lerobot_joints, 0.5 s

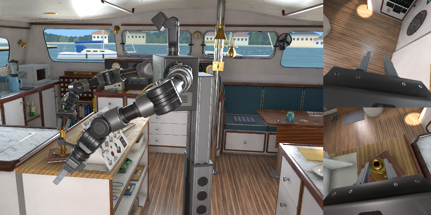R joints 74 34 -88 64 -46 20 -129, 674 -189 178, 21 64 -74, 95 -31 0, 38. L joints 86 71 -113 96 -24 -12 -81, 592 499 192, 63 -11 -77, -17 -99 0, 37. Torso joints 932. Camera 404 1560 707, -18 -96 -23, -98 18 1
{"right_j1.pos": 74.4, "right_j2.pos": 33.6, "right_j3.pos": -88.4, "right_j4.pos": 64.3, "right_j5.pos": -45.9, "right_j6.pos": 19.9, "right_j7.pos": -129.0, "right_grip.pos": 35, "left_j1.pos": 86.3, "left_j2.pos": 71.4, "left_j3.pos": -113.1, "left_j4.pos": 96.4, "left_j5.pos": -24.1, "left_j6.pos": -12.5, "left_j7.pos": -81.4, "left_grip.pos": 34, "t1.pos": 931.8}

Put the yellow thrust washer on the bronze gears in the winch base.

{"right_j1.pos": 70.4, "right_j2.pos": 30.8, "right_j3.pos": -90.2, "right_j4.pos": 57.9, "right_j5.pos": -42.0, "right_j6.pos": 21.8, "right_j7.pos": -132.5, "right_grip.pos": 26, "left_j1.pos": 86.3, "left_j2.pos": 71.4, "left_j3.pos": -113.1, "left_j4.pos": 96.4, "left_j5.pos": -24.1, "left_j6.pos": -12.5, "left_j7.pos": -81.4, "left_grip.pos": 34, "t1.pos": 931.8}
